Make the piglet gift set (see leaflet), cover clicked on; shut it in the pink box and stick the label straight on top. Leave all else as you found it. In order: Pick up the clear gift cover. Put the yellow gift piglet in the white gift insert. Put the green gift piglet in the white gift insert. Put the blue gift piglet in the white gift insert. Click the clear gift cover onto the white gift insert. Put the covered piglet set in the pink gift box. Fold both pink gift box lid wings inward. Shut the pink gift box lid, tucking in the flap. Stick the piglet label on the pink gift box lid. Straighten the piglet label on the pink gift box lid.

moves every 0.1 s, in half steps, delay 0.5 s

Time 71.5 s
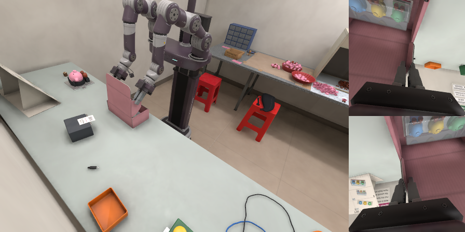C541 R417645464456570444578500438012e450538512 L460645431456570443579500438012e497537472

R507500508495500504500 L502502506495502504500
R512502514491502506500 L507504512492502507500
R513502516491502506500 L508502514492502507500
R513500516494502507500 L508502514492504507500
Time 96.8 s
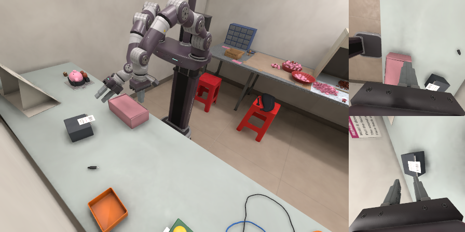C541 R414641427437560451548580537035e462558504 L471631419499600500433499425000e508533463

R499506503e500514500 L501506502e497510497
R499522503e500530500 L501522502e497526497
R501538502e499542498 L501538502e497540497
R501542502e499546498 L501542502e497542497
R501536502e499540498 L499536503e497538499
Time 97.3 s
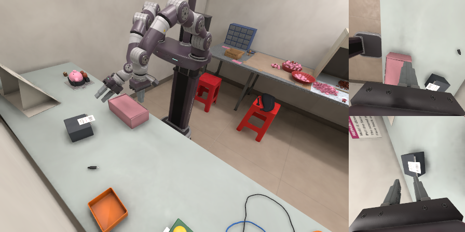C541 R414641427437560451548580537035e462558505 L471631419499600500433499425000e508533463

R501530504e499534498 L500530504e499536498
R501530504e499534498 L501530504e497536499
R500524504e500530500 L501524504e499532498
R499512503e500520500 L501512502e501524502
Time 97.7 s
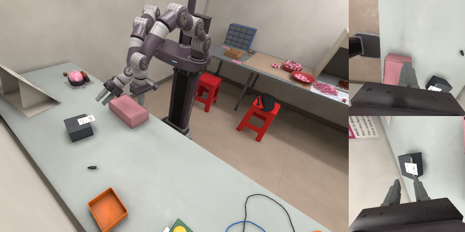C541 R414648427437560451548580537035e462566505 L471639419499600500433499425000e507540462

hold
hold
hold
hold
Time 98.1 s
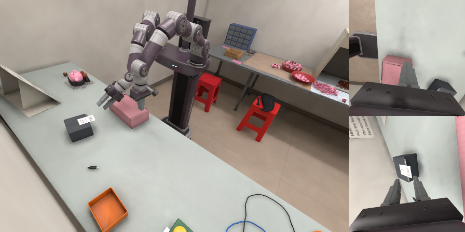C541 R414655427437560451548580536035e462572505 L471646419499600500433499425000e507546462

R489514494496500506493
R478528483493500509492
R471534477493500509500
R468534474493498509500
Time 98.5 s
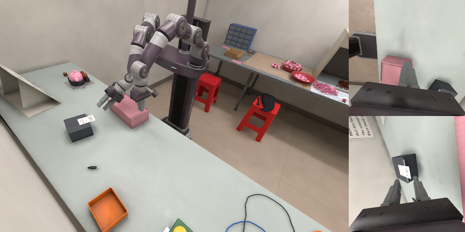C541 R414655427437560451548580536035e462573505 L471646419499600500433499425000e508547463

R471530477494498507500
R475522482
R476518484499500503500
R477516486
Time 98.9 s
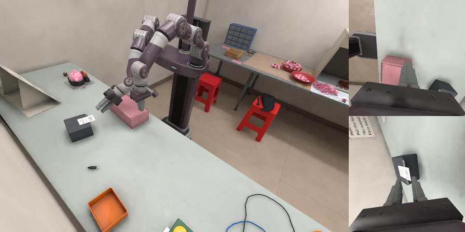C541 R410660424434555450544583534027e461582503 L471646419499600500433499425000e507548463

R486510493
hold
hold
R501496504498500501473
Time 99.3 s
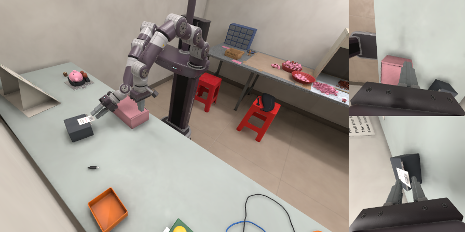C541 R404666419432552448541585532027e458591502 L471646419499600500433499425000e508547463

hold
hold
hold
hold
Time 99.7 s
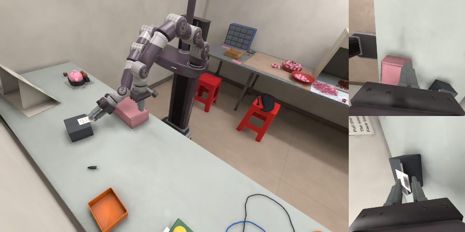C541 R402668417432551448540586532027e457597501 L471646419499600500433499425000e508547463

R501512504503498497500
hold
hold
R504496505
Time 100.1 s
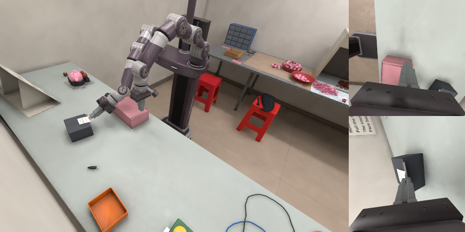C541 R402666417431550447539587530000e457596501 L471646420499600500433499425000e507548463

R507478506
R513448510
R518428519
R536434535501504504500
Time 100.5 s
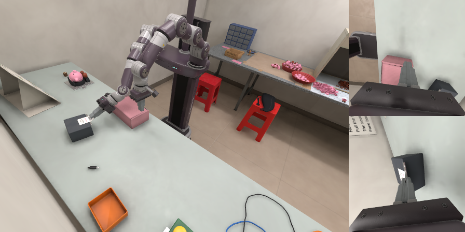C541 R402666417431550447539587530000e457596501 L471646420499600500433499425000e507548463

R551452553505508507500
R565472564504506509500e545452521
R572488572501504513500 L497500503
R576496575497500514500 L484498519
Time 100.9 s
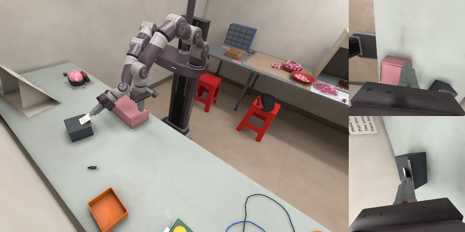C541 R403659418432551447540586531000e457589501 L471647419499600500433500425000e508548463

R577496573493496516500 L465498536499500498500
R577496573491490515500 L447498551501500497500
R578496570489486511500 L434498561
R577496568490482506500 L428500568502500499500
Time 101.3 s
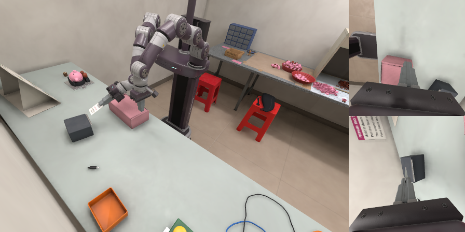C541 R415651430428548450537588531000e464574505 L471647419499600500433500425000e508548463

R576498564488478503500 L426500568
R561500551489480500500 L427500566
R545500536491486499500e516500524 L431500564498500501500
R523498519496492500500e510504513 L445500550499500503500
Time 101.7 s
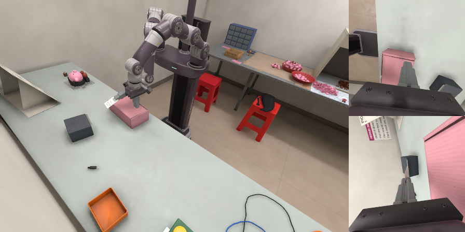C541 R432650446426538444526593528000e475569512 L462646428501600500433501425000e503548466

R507498506e503502503 L462500535499500503500
Re502502499 L480498519
hold
L501498502501500502500
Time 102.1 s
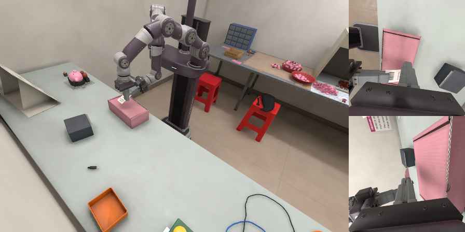C541 R447650458435532431521595524000e482566519 L445647442502600501433502425000e494552474

hold
hold
hold
L503500501
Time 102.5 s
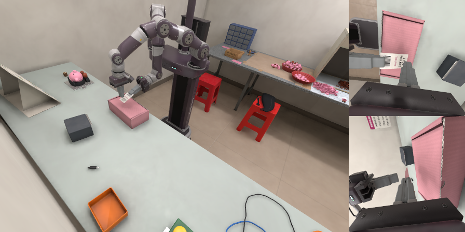C541 R448650460437531429521595523000e483567521 L438647448501600500433500425000e489555479

R503498501
L503498501
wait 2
R504518499 L503524501
R505538496500502500500 L504552500500502500500
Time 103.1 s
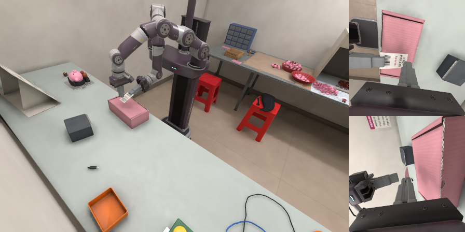C541 R448650460437531429521595523000e484567521 L438647448500600500433500425000e490554479

R504544494 L504566499
R505542496500502500500 L504568500500502500500
R504534500 L503556503498502501500
R503526503 L501544502
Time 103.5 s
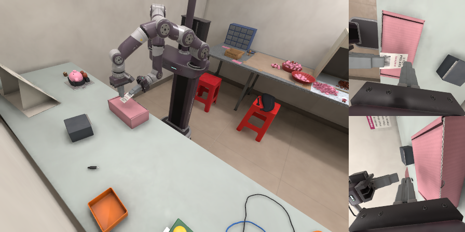C541 R448650459437531429521595523000e484567521 L438647448500600500433500425000e490554479

R501514502500500500500 L501530502
L503522501
hold
R501498502500500500510 L501510502
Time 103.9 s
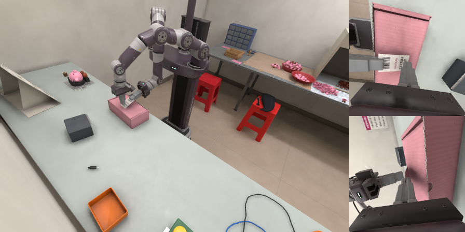C541 R449660458435531430521595523000e485575517 L439662448501600500432501426000e487563477

R501498502500500500509
R504496505 L501506502
R512492514
R522486523
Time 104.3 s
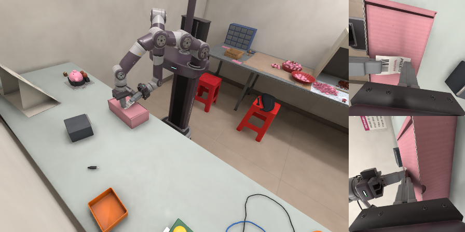C541 R449663458435531430521595523000e485579516 L439667448500600500432500427000e486567476

R529480529
R529474534 L503506503
R525470529 L507498508
R522472523 L514492514
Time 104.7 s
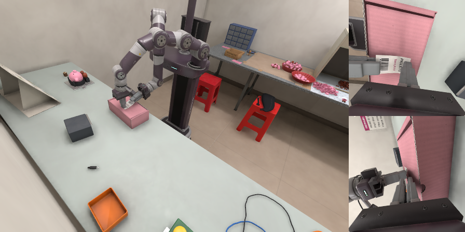C541 R451662459435531430521595523008e486578517 L439667448500600500432500427000e486567476

R513482516 L518492519
L518498519
R501498502 L512508513
L504512505
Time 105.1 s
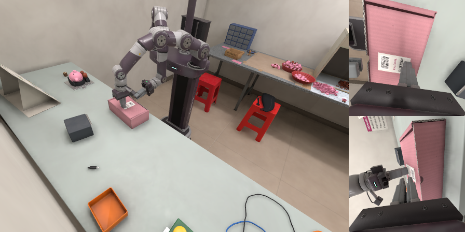C541 R457657466436531430521595523008e491573521 L439667448500600500432500427000e486567476

L501510502
L501508504
L506500509
L512490513
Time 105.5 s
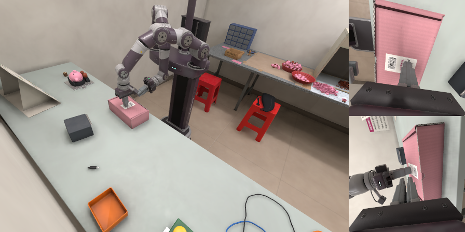C541 R458655468435531430521595523008e493570522 L442667451500600499432500427000e487563478

L516490519
L520496522
L515508516
L506514504
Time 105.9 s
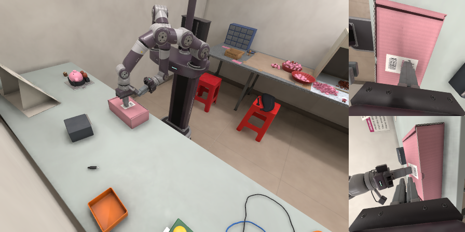C541 R458655468435531430521595523008e493571522 L442668451500600499432499427000e487563478

L500510500
L501506502
L507498506
L511490511
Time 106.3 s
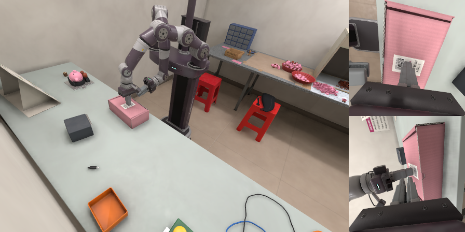C541 R458655468435531430521595523008e493570522 L446668456500600499432500427000e488560479

L516490517
L520498522
L515508516
L505514507
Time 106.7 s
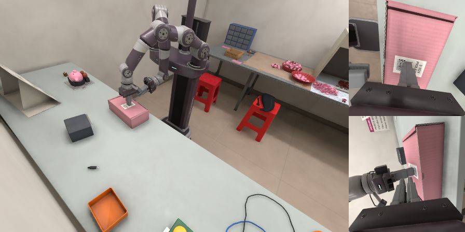C541 R458656468435531430521595523008e493571522 L446668456500600500432500427000e488559480

hold
L500508500
hold
hold
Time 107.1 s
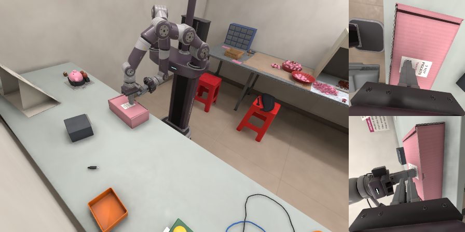C541 R458655468435531430521595523008e493570522 L449667459500600499432500427000e489557481

hold
hold
R499498498
hold
R500500500
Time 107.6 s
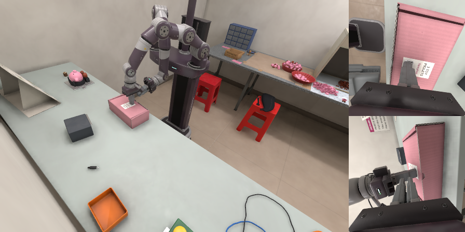C541 R458655468435531430521595523008e493571522 L449668459500600500432500427000e489557481

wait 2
R484490509500500500540 L500482500
R466478518500500500540 L503456497500500500540
R454470525500500500521e463472519 L520432481500500500540
R445464531 L542426466500500500540
R444462531 L556430452500500500540
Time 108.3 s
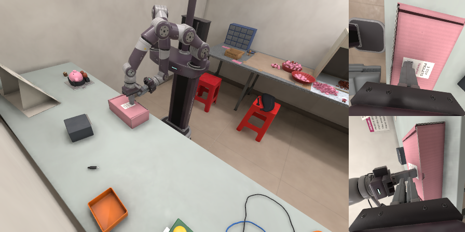C541 R458655467435531430521595523008e493571522 L449668459500600500432500427000e489557481

R443466529 L562438445501500497540
R453470523 L552450453501500497521
R464478519 L540464465
R481486512 L522480480
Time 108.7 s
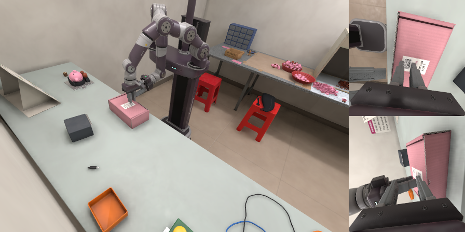C541 R451652470435531430521595523050e487566524 L451660457500600500432500427034e492550481

R493494505
hold
L501498502
hold
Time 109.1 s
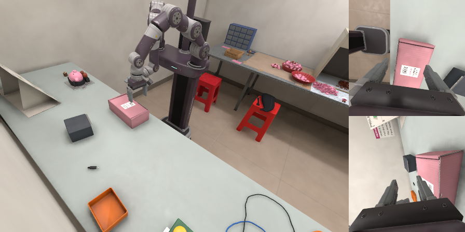C541 R438644476436531430521595523050e476558529 L464646446500600500432500427094e504539476

hold
hold
hold
hold
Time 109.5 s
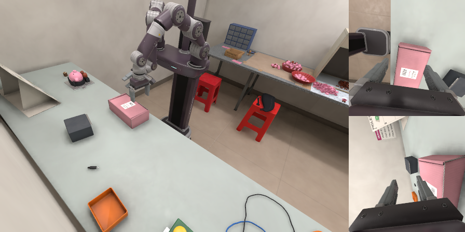C541 R437643477435531430521595523050e475557529 L466644444501600500432501427094e504539476

hold
hold
hold
hold
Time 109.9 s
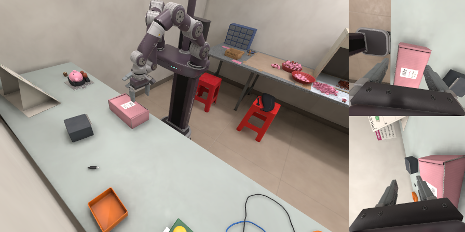C541 R437643477435531430521595523050e475558529 L466644444501600500432501427094e504538476

hold
hold
hold
hold
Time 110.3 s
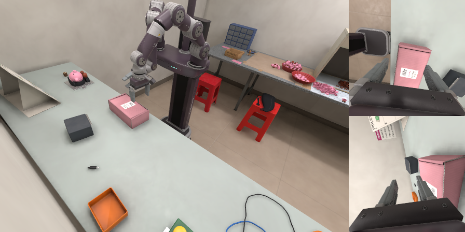C541 R437643477435531430521595523050e475558529 L466644444501600500432501427094e504538476

done
